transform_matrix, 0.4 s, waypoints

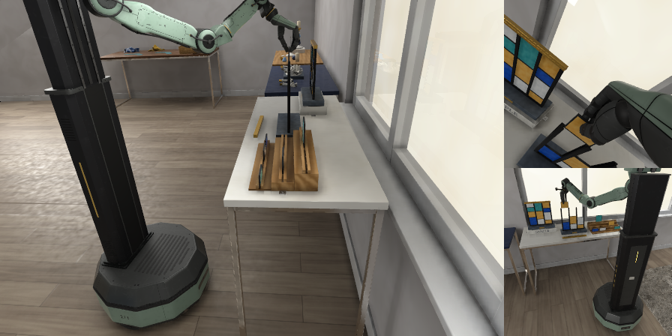R 660 556 1180, 8 1 -100, 98 18 8, 1, tips 20 45 148, 27 65 150, 5 65 149, -16 64 145. Base. Camera 876 -1089 1381, -23 86 -46, 97 23 -5
matrix: -0.176 0.981 0.078 0.660 0.984 0.176 0.007 0.556 -0.007 0.078 -0.997 1.180; gripper: 0.001; thumb: 0.020 0.045 0.148; index: 0.027 0.065 0.150; middle: 0.005 0.065 0.149; ring: -0.016 0.064 0.145
base: 0.000 0.000 0.000

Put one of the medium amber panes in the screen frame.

matrix: -0.164 0.983 0.081 0.660 0.986 0.164 0.006 0.556 -0.008 0.081 -0.997 1.059; gripper: 0.000; thumb: 0.020 0.061 0.143; index: 0.027 0.055 0.146; middle: 0.005 0.062 0.148; ring: -0.016 0.063 0.145
